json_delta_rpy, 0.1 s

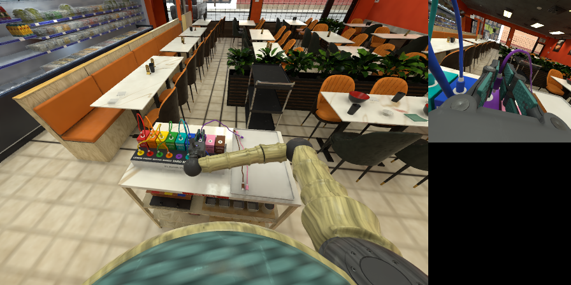R 767 -66 1098, 95 -30 -1, -30 -95 0, 14. Base. Head -11 46. Camera 130 -16 1686, 68 -14 -72, -19 -98 0

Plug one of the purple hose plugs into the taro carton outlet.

{"arm": {"position": {"x": 1.2, "y": 3.2, "z": -0.9}, "grip": 0.00}}
